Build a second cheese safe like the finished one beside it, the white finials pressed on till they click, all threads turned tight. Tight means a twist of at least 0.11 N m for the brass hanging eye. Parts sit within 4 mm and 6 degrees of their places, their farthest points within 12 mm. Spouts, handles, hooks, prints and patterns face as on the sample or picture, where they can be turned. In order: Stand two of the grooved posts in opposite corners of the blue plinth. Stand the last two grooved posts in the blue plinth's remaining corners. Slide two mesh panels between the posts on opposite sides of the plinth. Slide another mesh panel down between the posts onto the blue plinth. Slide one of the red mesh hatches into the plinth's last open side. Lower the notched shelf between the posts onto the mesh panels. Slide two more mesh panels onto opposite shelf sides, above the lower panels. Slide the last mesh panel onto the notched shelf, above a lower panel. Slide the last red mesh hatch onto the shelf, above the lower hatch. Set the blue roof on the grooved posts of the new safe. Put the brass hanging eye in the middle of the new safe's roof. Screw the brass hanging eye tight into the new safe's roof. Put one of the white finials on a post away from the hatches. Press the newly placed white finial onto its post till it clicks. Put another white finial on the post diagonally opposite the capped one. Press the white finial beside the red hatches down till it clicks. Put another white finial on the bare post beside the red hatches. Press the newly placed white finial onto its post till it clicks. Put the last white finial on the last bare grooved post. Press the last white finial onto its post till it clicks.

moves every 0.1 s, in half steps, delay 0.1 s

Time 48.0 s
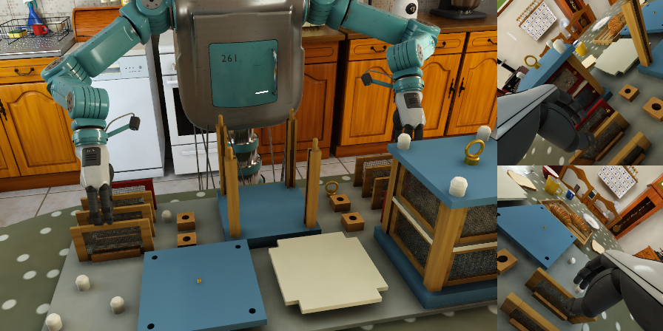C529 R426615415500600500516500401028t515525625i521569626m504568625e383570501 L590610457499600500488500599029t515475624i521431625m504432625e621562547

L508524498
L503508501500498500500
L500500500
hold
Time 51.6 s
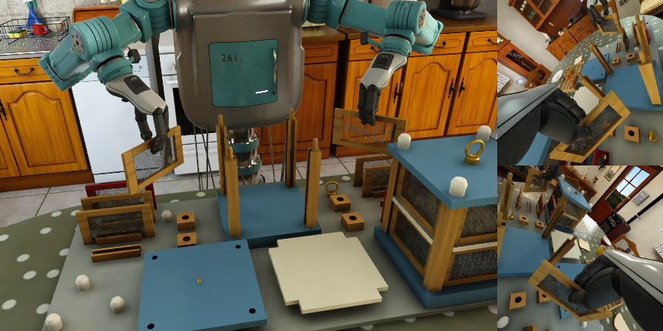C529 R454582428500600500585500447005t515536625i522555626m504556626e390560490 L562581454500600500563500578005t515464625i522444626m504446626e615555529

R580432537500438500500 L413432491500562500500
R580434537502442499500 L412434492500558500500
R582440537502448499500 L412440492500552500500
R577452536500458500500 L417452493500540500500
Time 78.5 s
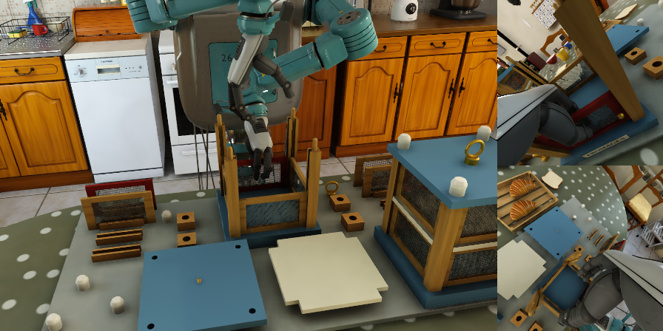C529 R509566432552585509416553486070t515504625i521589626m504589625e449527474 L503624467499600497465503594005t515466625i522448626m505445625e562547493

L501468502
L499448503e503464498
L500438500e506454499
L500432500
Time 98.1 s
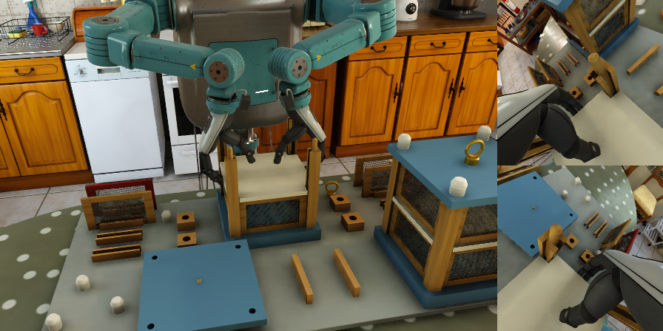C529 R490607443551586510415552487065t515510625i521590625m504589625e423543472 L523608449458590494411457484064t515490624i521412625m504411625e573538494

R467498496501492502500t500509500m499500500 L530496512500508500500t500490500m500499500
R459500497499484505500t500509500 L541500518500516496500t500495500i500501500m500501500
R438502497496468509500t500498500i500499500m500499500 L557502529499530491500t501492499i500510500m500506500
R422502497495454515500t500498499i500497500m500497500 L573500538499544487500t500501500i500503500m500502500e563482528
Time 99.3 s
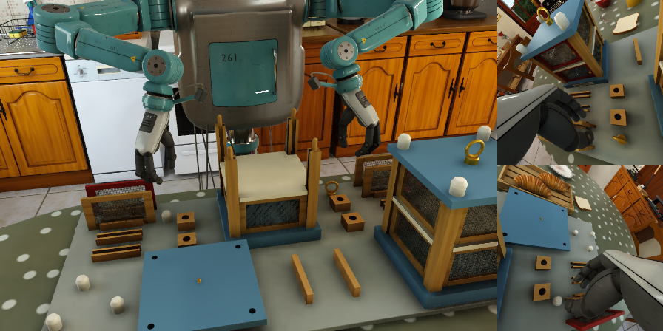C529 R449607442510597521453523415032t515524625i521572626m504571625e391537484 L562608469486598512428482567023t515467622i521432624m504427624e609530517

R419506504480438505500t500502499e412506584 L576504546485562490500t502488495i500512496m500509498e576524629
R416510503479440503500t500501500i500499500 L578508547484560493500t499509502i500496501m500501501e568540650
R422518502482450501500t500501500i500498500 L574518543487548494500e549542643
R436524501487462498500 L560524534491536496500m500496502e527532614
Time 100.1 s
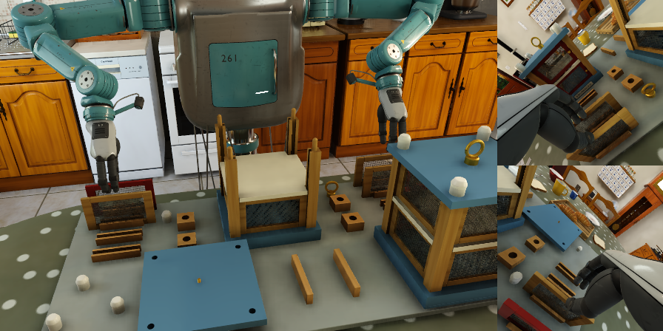C529 R422614442500600500516500401028t515525624i521568625m504569625e367540512 L587614483500600500484500599028t515474624i521432625m504432625e628539560

hold
L500500500500500500500
R499502498t500502500i500498500m500497500 L500502500t500497500i500502500m500503500
R498518501t500504500i500496500m500495500 L499516503t500495500i500504500m500505500
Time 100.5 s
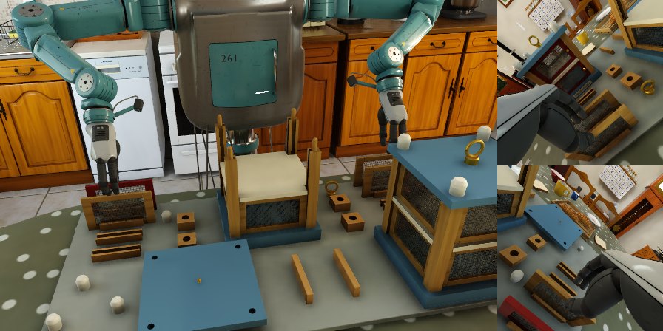C529 R422615442500600500517500401028t515525624i521568625m504569625e367540511 L588615483500600500484500599028t515475624i521432625m504432625e628539560

R498534501m500495500 L499532503i500504500
R499540503t500504500i500496500m500495500 L501540502t500496500i500504500m500505500
R501538502t500503500i500496500m500495500 L500538500t500496500i500504500m500505500
R500528500t500503500i500496500m500495500 L500528500i500504500m500505500
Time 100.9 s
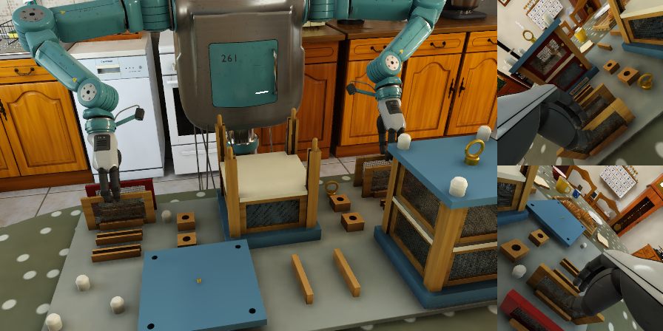C529 R422622442500600500517500401017t515530624i521563625m504562626e368543510 L587622483500600500484500599017t515469624i521437625m504438625e627541557

R500516500t500503500i500496500m500494500 L500516500t500496500i500504500m500505500
R500508500t500503500i500496500m500494500 L500508500t500496500i500505500m500505500e500510504
Rt500503500i500496500m500494500 Lt500496500i500505500m500505500e500508504
Rt500504500i500495500m500494499 Lt500496500i500505500m500505500
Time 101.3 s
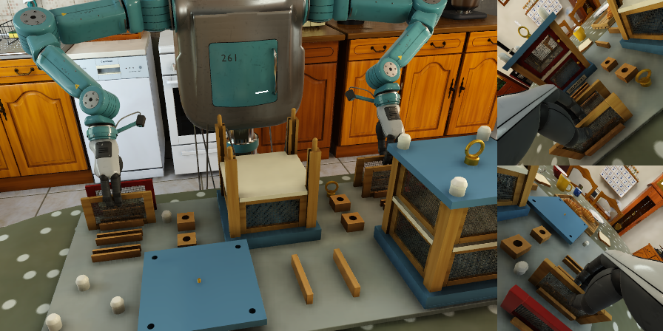C529 R422625442500600500517500401009t516533624i521559625m504556626e368543509 L587625483500600500484500599008t515465624i521441625m504443626e627543556

Ri500495500 Lt500501500i500505500m500500499
Rt500499500i500495500m500500499 Li500505500m500500499
Ri500495500 Lt500497499i500501499m500502499
Rt500504499i500499499m500498499 Lt500494499m500503500
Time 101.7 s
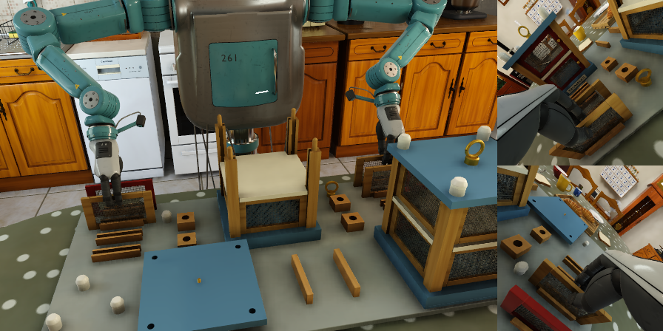C529 R422625442500600500517500401006t515533625i521554626m504554625e368543509 L587625483500600500484500599007t515467625i521446626m504445625e627543556

R500496500 L500496500i500500499
R500480500 L500478500t500495499
R502456499500498500500 L497456499500502500500
R512434500500488500500 L487434494500512500500
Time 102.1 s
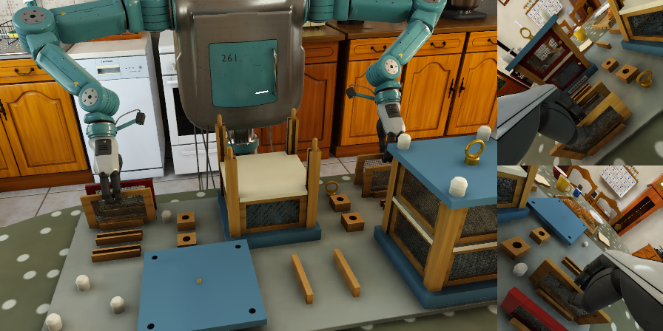C529 R422622442500600500517500401005t515534624i521554625m504554625e368543509 L587622483500600500484500599005t515465625i521444625m504445626e627542557

R528420500500476500500 L475420485500524500500
R547414500502464499500e501470497 L458414476500538500500
R560414500502454499500 L444412468500546500500
R570414501500444500500 L435414464500554500500
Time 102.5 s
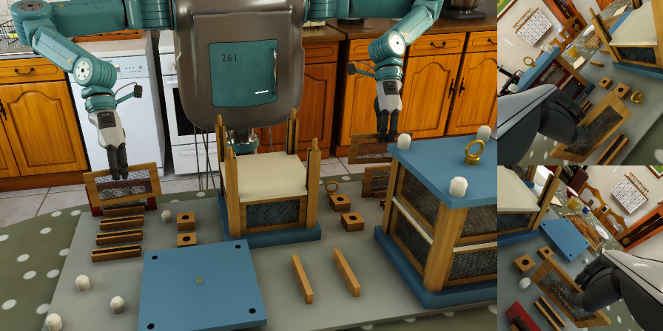C529 R431602442500600500541500409005t516534624i521555625m504553625e367536510 L579602479500600500509500600005t515465625i521444625m504445626e627537558

R574418500500438500500 L431418462500560500500
R576422499500436500500 L430422460500564500500e484458437
R579424500502434499500 L427424459500566500500e477454430
R582426501502432499500 L425426459500566500500e471458422
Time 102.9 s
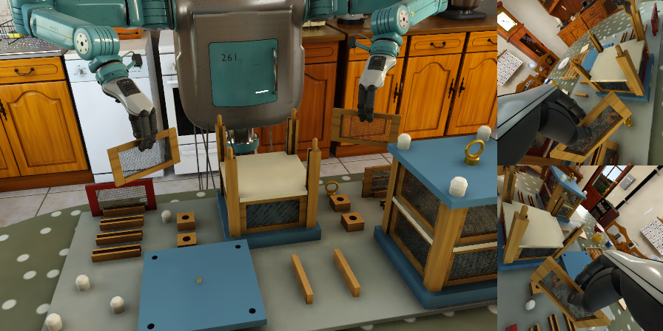C529 R447585442500600500577500437005t516534624i521555625m504553625e373530502 L564585470501600500552500585005t515465625i521444625m504445626e624529545

R583428500499432498500 L422430458501566502500e462468416
R584430501499434498500e531488466 L421432456501564502500e454472413
R587430502502438499500e570482438 L421432456500562500500e446476411
R589436501503442501500e585478436 L419434457500558500500e434480411
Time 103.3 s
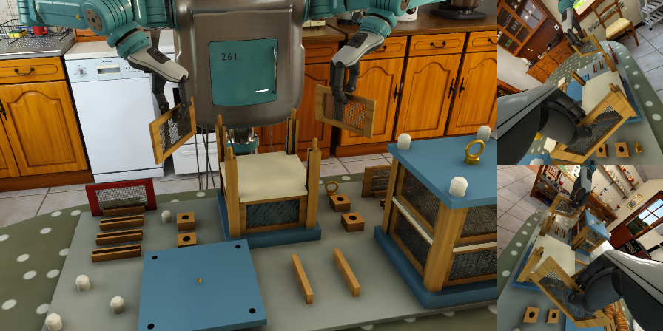C529 R465570443500600500598500480005t516534624i521555625m504553625e386525490 L547570461501600500585499552005t515465625i521444625m504445626e614523526

R591438500500446500500e589476443 L418440455498554501500e426484414
R583452500499458498500e583482456 L420452459498544501500e425488424
R570466501499470498500e573488466 L430466464500532500500e431492438
R547488500500482500500 L454486476500520500500e452500461
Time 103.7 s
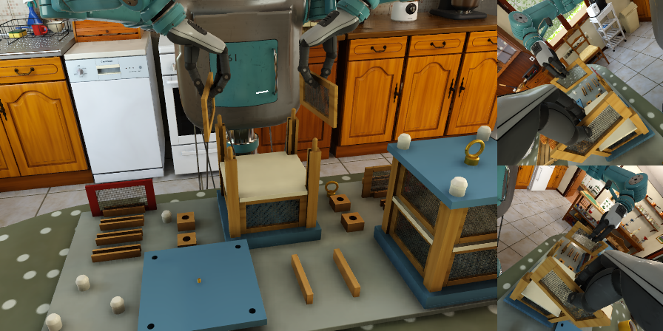C529 R481560442500600500600500510005t516534624i521555625m504553625e400521481 L532560453500600500597500524005t515465625i521444625m504445626e602520513

R526506501500490500500 L476504486500510500500e474504480
L492508495
hold
hold
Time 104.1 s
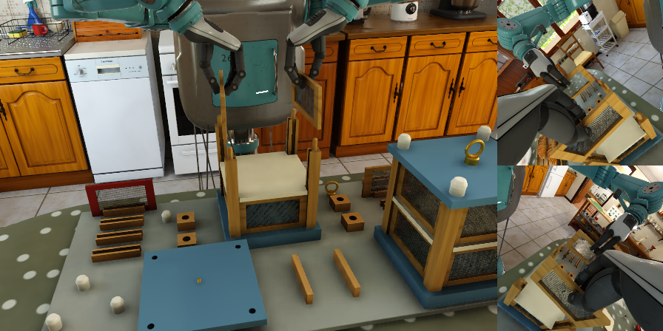C529 R486560443500600500599500517005t516534624i521555625m504553625e407521478 L528560450500600500599500517005t515465625i521444625m504445626e595520507

R500500500 L500500500
R500502500500498500500 L500502500498502501500
R499508503497490499500 L503508501497510506500
R498516504494482497500 L504516502497516511500
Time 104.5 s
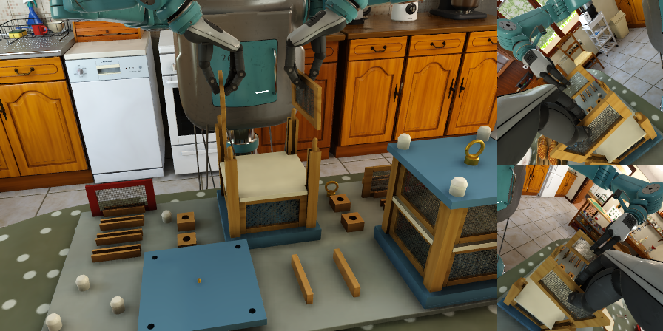C529 R486561443501600499598499519005t516534624i521555625m504553625e407522478 L528561450498600499599502514005t515465625i521444625m504445626e595521507

R499522503495484499500 L503522501498512508500
R500524500 L501524502
R500532500 L500530500
R498536501 L500536500
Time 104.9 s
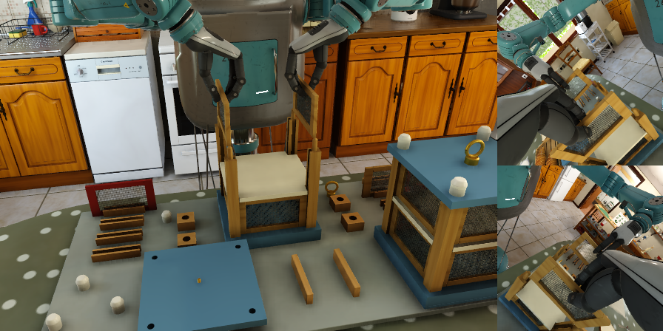C529 R486566443501600497596499526005t516534624i521555625m504553625e407525477 L528566450495600498599505508005t515465625i521444625m504445626e597526507

R498524501 L500524500
L500508500
hold
hold
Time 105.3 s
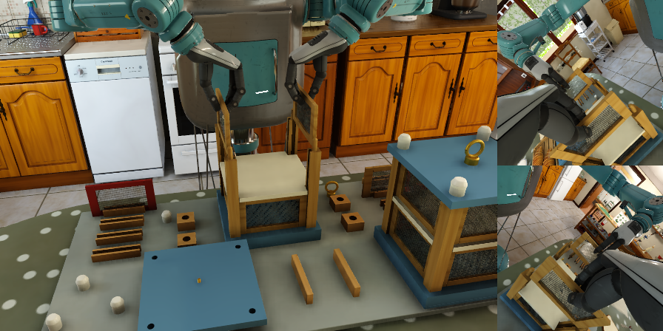C529 R486569443501600497597499526005t516534624i521555625m504553625e406527477 L528569450495600498599505509005t515465625i521444625m504445626e597528507

R503502501 L498502501
R503502501499502498500
R501506502 L501506502
R500508500 L501508502
R500512500 L500514500
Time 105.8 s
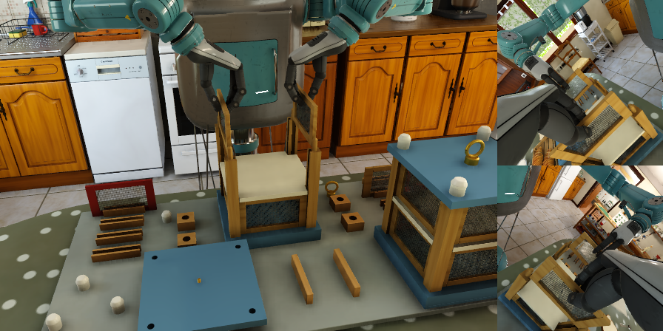C529 R486570443502600497597499525005t516534624i521555625m504553625e406528477 L528570451495600498599505509005t515465625i521444625m504445626e597528507

R500516500e500500500 L500516500
L500510500
hold
hold
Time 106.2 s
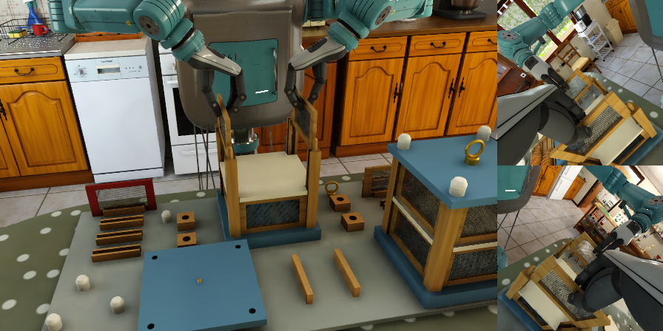C529 R486573443502600497597499525005t516534624i521555625m504553625e406528477 L528573451495600498599505509005t515465625i521444625m504445626e597529507

hold
R500516500 L500516500
R500534500 L500534500
R500550500 L500550500e501516497
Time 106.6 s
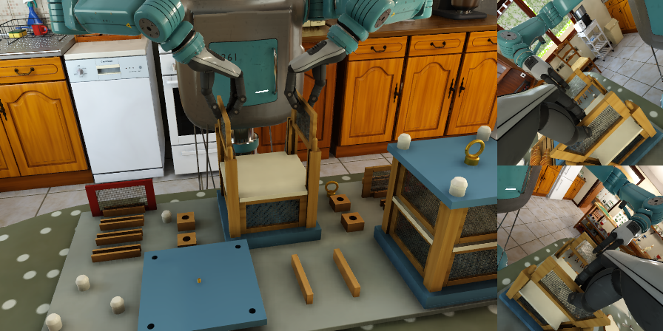C529 R486576443502600497597499525005t516534624i521555625m504553625e406529477 L528576451495600498600505508005t515465625i521444625m504445626e598531507

R500558500 L499556498
R501562502 L497560499500498500500
R504558502e503520498 L495560499
R504546502500502500500 L496548500500498500500
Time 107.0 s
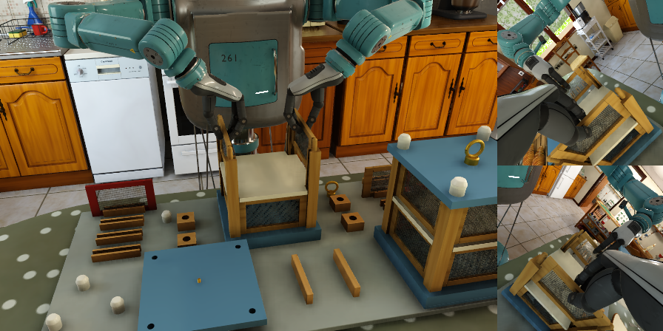C529 R486589444502600497597499525005t516534624i521555625m504553625e406535477 L527589450495600498599505509005t515465625i521444625m504445626e597536506

R503532501 L497530499
R500516500 L500514500
hold
L500502500
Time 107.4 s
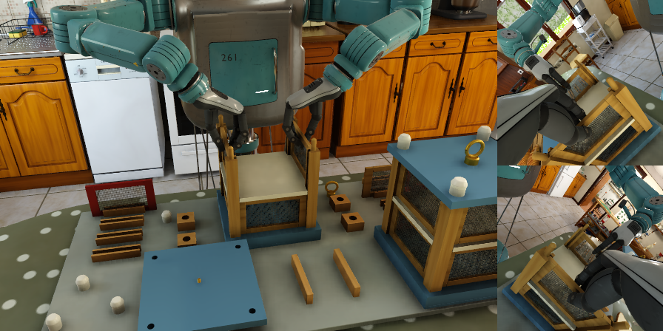C529 R487593444502600497597499525005t515534624i521555625m504553625e406537477 L527593450495600498599505510005t515465625i521444625m504445626e597538506

hold
Rt500502500i500499500 Lt500498500
Rt500501500m500499500 Lt500499500i500501500m500501500
R500500500t500499500i500501500m500501500 L500500500t500501500i500499500m500499500
Rt500499500m500502500 Lt500501500i500498500m500498500
Rt500498500i500503500m500503500 Lt500502500i500497500m500497500
Rt500497500i500503500m500503500 Lt500503500i500497500m500497500
Rt500494500i500507500m500507500 Lt500505500i500494500m500493500
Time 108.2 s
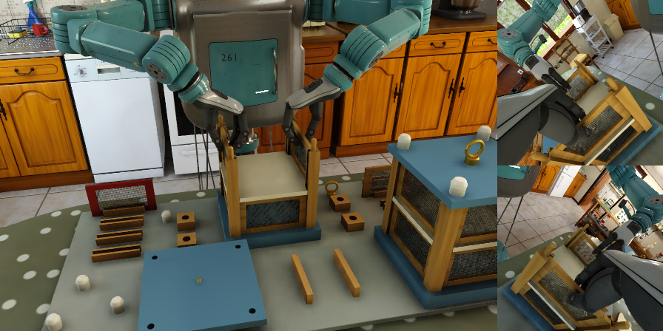C529 R487593444502600497597499525008t515532625i521556625m504555625e406537477 L527593450495600498599505510008t515466625i521443625m504444626e597538506

Rt500491500i500511500m500512500 Lt500509499i500490500m500488499
Rt500495500 Lt500506499m500490499
hold
hold
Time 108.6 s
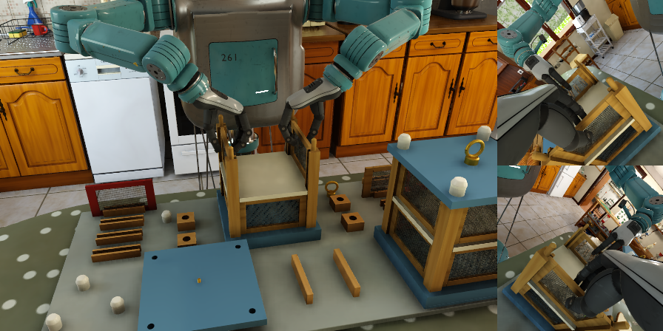C529 R487593444502600497597499525027t515525625i521567625m504567625e406537477 L527593450495600498599505510027t515474624i521433625m504432625e597538506

hold
hold
R500496500 L500498500
R500492500 L500492500
R500482500 L500480500
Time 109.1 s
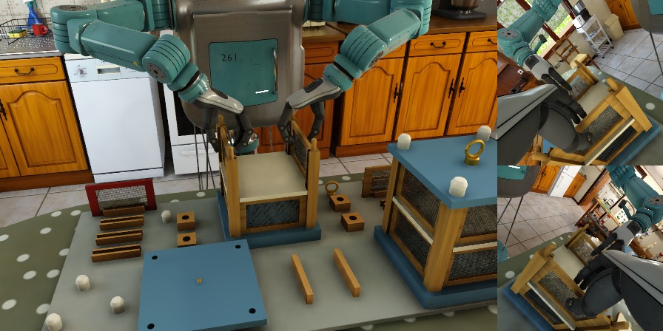C529 R487592444502600497597499525028t515525625i521568625m504568625e406537477 L527592450495600498599505510028t515474624i521432625m504431625e597538506

R500472500 L500470500
R500460500 L500458500
R498450501 L503452501
R491452501501506502500 L511462503500494500500e510474508
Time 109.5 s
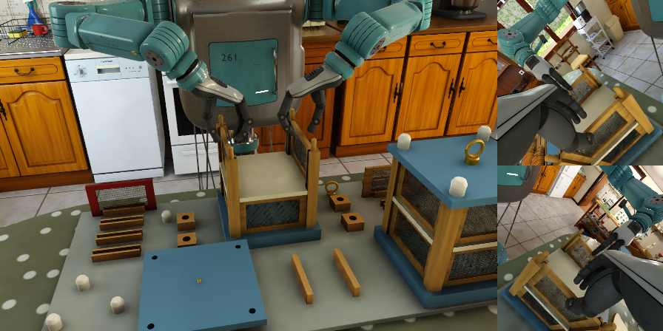C529 R487584444502600497597499525028t515525625i521568625m504568625e405533477 L527584450495600498599505510028t515474624i521432625m504431625e598535506

R479460503501514502500 L524478509502488499500
R456478507500524500500 L549496516502476499500
R433496512500534500500e425484542 L570510521502462499500
R412514517501548502500 L585522526501448497500
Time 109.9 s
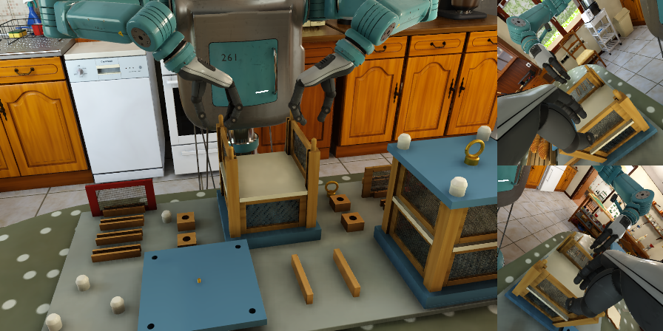C529 R480579445501600497599499512028t515525625i521568625m504568625e400530480 L535582453496600498597505523028t515474624i521432625m504431625e602532511

R404526519503560501500 L588530527501440497500e568490583
R404536519502566499500 L585534526502436499500e557490580
R410540516502568499500 L580534525502434499500e546492575
R414542516503570501500 L577536524502434499500e534496566
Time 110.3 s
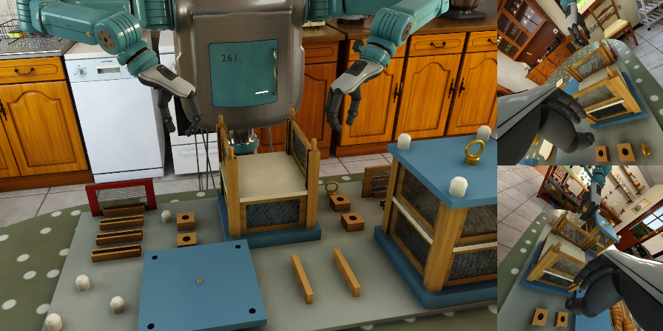C529 R460585448500600497595499468028t515525625i521568625m504568625e380529494 L553588458498600497578503563028t515474624i521432625m504431625e616530527

R417542516503570501500 L576538523503432501500
R419544515500570500500 L574540524503432501500
R416554515503570501500 L576548523502432499500
R415556513502568499500 L579548521502434499500
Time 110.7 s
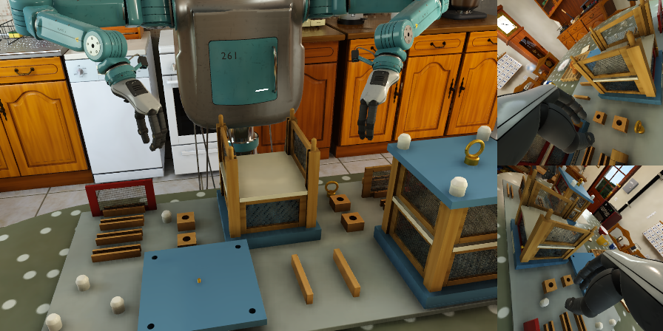C529 R440596452500600500562500421028t515525625i521568625m504568625e366534513 L571598464499600498533502595028t515474624i521432625m504431625e624533543

R416558515500566500500 L580552522502436499500
R420562514500558500500 L576556523502442499500
R430564511500546500500 L564558518502452499500
R453554507500530500500 L544550511502470499500
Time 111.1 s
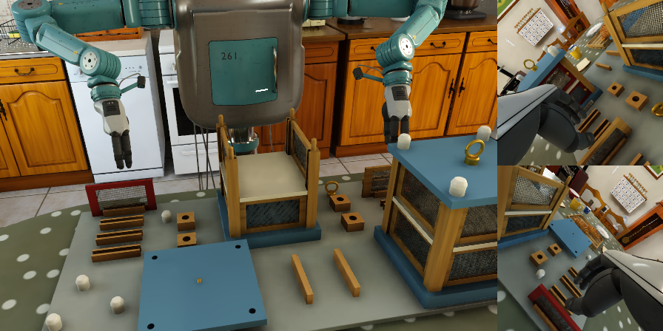C529 R423609455500600500524500403028t515525625i521568625m504568625e362539523 L587610469500600499491501600028t515474624i521432625m504431625e626538550

R477540504501518502500 L522538506500484500500
R493522500 L508520502
R499508498
hold
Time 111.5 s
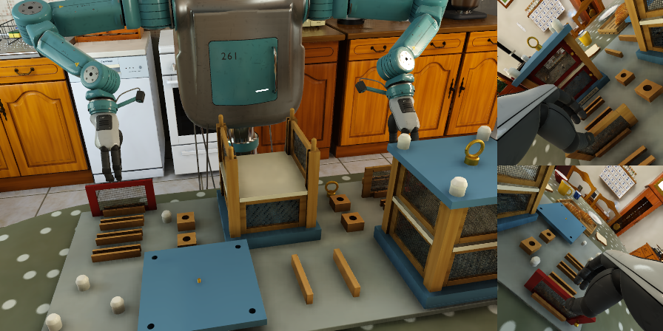C529 R420615456500600500516501401028t515525625i521568625m504568625e362540522 L590615470500600499484501599028t515474624i521432625m504431625e626540550

hold
R500500500 L498518501t500496500i500505500m500505500
L498536501
L498542501503500501500t500496500i500505500
L500538500t500497500i500505500m500505500
